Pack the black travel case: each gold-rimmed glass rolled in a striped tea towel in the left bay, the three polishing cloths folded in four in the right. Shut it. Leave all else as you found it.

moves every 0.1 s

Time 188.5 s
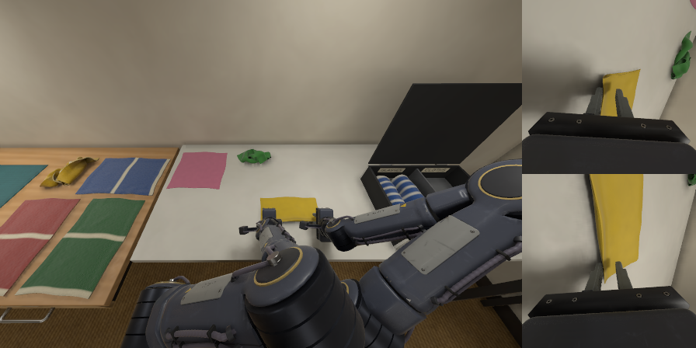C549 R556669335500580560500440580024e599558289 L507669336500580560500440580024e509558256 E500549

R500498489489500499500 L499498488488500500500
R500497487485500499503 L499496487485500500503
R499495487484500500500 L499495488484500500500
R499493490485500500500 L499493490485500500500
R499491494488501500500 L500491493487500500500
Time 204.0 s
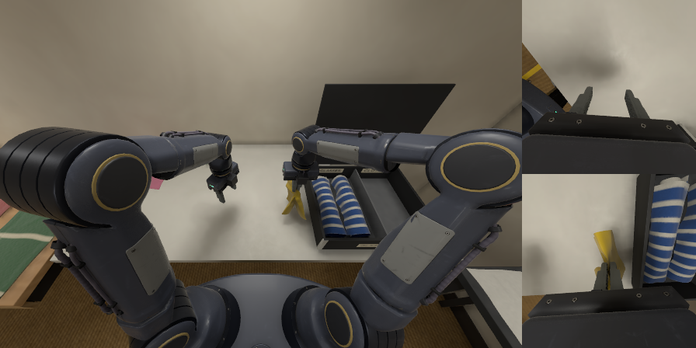C549 R532636348500600499600500502004e572544290 L469639345500600500550500587060e453537282 E500549

R502494497500498500500
R506488496500496500500
R510479493500493500500
R513471491500490500500
R516466490501488500500
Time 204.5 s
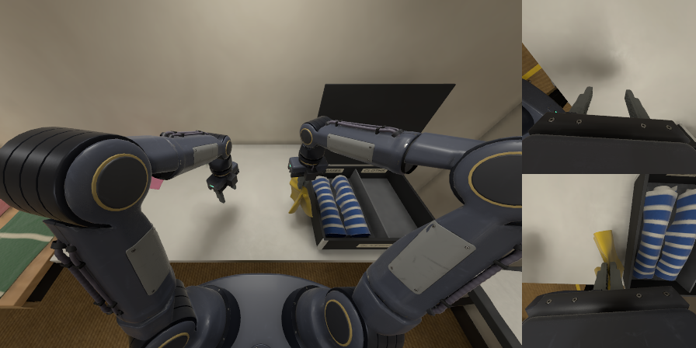C549 R537626346500600500599500514004e575542284 L469639345500600500550500587060e453537282 E500549

R519468490500488500500
R524474490500486500500
R528481490500485500500
R534489491500484499500
R538495492500482499500
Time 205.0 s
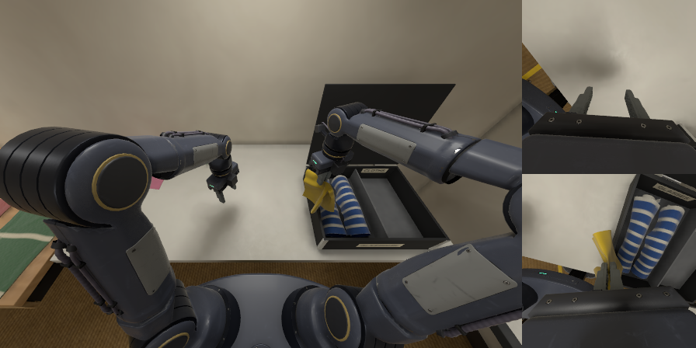C549 R552616341500600500592500540004e579540271 L469639345500600500550500587060e453537282 E500549

R540498493500482500500
R540499493500482500500
R539499493500482500500
R540499493500482499500
R540498493500482499500
